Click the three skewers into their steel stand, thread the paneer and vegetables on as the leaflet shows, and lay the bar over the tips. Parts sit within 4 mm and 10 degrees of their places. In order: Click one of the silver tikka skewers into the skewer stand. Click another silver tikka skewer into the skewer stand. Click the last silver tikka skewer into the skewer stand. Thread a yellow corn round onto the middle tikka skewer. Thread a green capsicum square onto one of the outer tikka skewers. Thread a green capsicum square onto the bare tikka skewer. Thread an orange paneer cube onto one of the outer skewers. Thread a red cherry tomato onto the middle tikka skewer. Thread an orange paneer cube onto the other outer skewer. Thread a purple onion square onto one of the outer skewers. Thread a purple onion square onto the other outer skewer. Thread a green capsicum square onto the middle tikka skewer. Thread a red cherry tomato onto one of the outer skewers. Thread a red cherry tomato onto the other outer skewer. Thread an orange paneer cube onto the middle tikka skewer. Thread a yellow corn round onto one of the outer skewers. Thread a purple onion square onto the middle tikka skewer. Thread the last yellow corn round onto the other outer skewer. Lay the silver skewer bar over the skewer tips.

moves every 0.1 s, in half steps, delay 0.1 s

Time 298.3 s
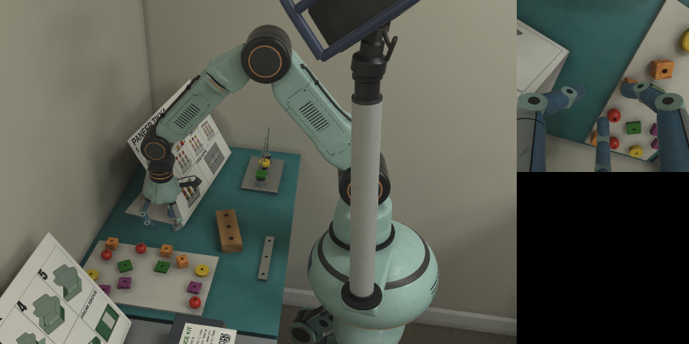C535 R440723504501600501478501403052t500466646i530517647m470517647e504598503

R432522425499488503500
R432520425499488503500
R440514434498488501500
R450508446498490501500
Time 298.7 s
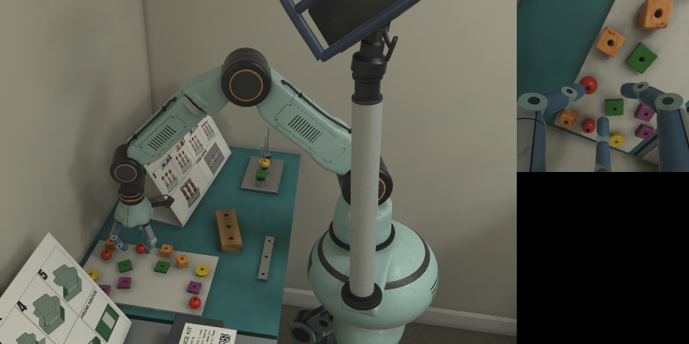C535 R425727488501600501487501401052t500466646i530517647m470517647e493608495

R466504465
R480502479498496501500
R492500491
hold
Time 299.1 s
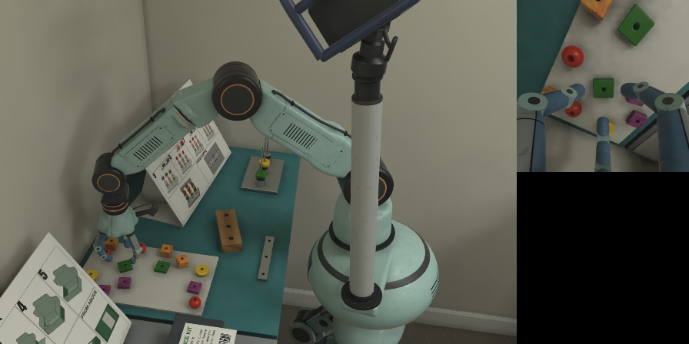C535 R419728481501600500492500400052t500466646i530517647m470517647e489614491

hold
hold
R502514503
R504528502
R503534501
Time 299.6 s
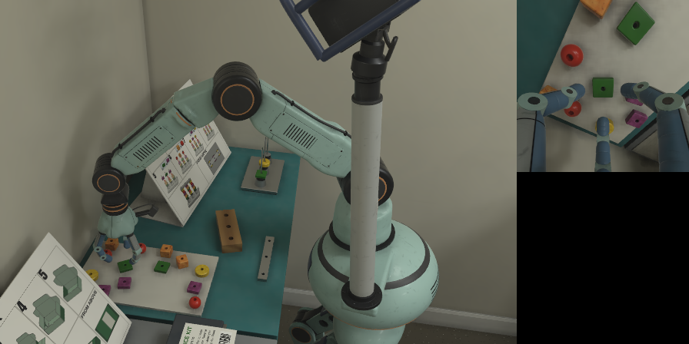C535 R419729481500600500492500400052t500466646i530517647m470517647e488614491

R501536502
R501528502
R500516500
hold
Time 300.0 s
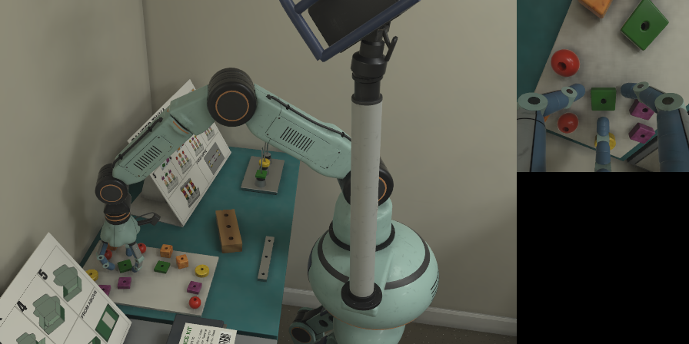C535 R419736481500600500492500400052t500466646i530517647m470517647e486618491

hold
Rt500505500i495498500m505497500
hold
Rt500505500i495498500m505497500
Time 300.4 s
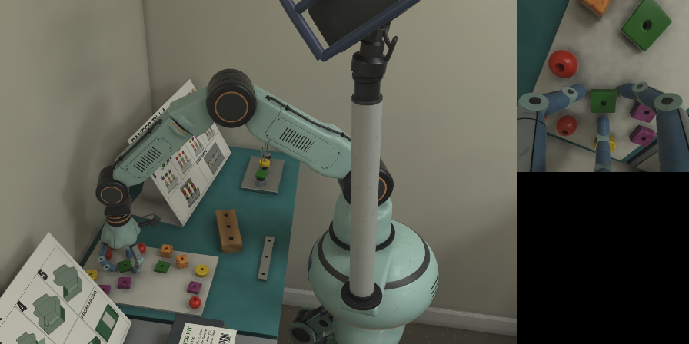C535 R419737481500600500492500400048t500469646i528516647m472516647e486618491

Rt500505500i495497500m505497500
Rt500505500i495497500m505497500
Rt500502500i498499500m505497500
Ri497498499m502499499
Rt500505498i493495497m506496497
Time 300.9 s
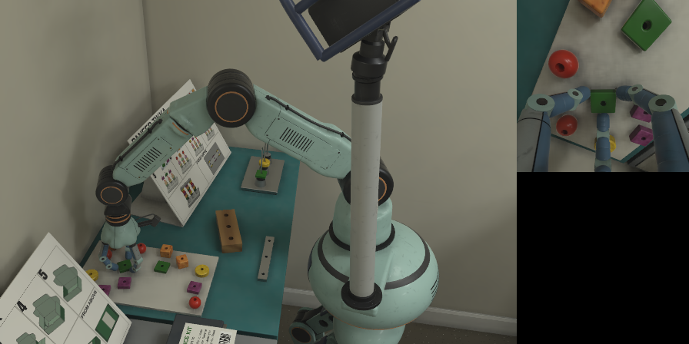C535 R419737481500600500492500400038t500473647i524514648m478513647e486618491

Rt500508497i489493495m510494495
Rt500510496i487492494m511493495
Ri488493495
Rm510495496
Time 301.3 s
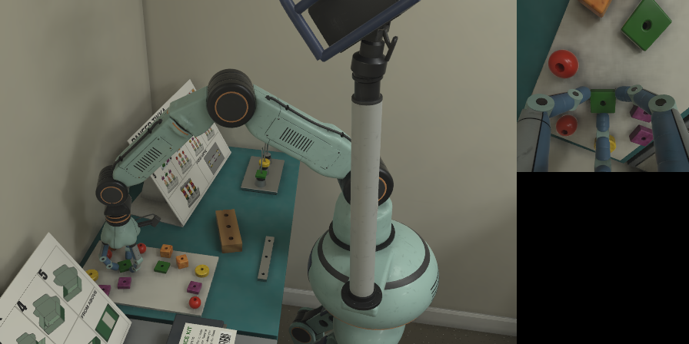C535 R419737481500600500492500400035t500474646i522513647m479512646e486618491

R500498500
R500494500i489492495
R500488500
R501484502
